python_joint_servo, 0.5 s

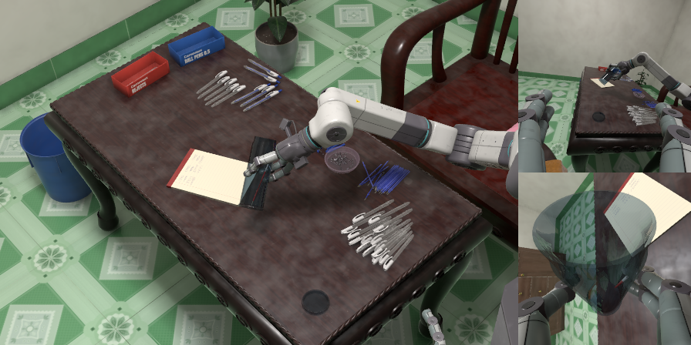R joints 42 45 6 102 -133 67 -26, 769 -417 145, 77 6 -64, -53 -49 -69, 50, tips 0 -36 145, 12 30 147, -12 32 146. L joints 4 41 7 144 -90 38 -125, 496 97 256, 54 -83 -10, -82 -55 13, 126, tips 0 75 145, 12 -74 147, -12 -74 147. Torso joints 37. Camera 650 763 1412, 7 -68 -73, -100 -4 -6
right.servo_j([0.734, 0.786, 0.103, 1.781, -2.323, 1.171, -0.460])
right.gripper.move(0.050)
right.move_thumb(0.000, -0.036, 0.145)
right.move_index(0.012, 0.030, 0.147)
right.move_middle(-0.012, 0.032, 0.146)
left.servo_j([0.071, 0.712, 0.128, 2.507, -1.563, 0.664, -2.174])
left.gripper.move(0.126)
left.move_thumb(0.000, 0.075, 0.145)
left.move_index(0.012, -0.074, 0.147)
left.move_middle(-0.012, -0.074, 0.147)
torso.move(0.037)

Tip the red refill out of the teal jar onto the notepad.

right.servo_j([1.000, 0.597, -0.005, 1.484, -2.476, 1.173, -0.206])
right.gripper.move(0.035)
right.move_thumb(0.000, -0.019, 0.142)
right.move_index(0.012, 0.018, 0.144)
right.move_middle(-0.012, 0.018, 0.144)
left.servo_j([0.069, 0.711, 0.128, 2.508, -1.562, 0.665, -2.176])
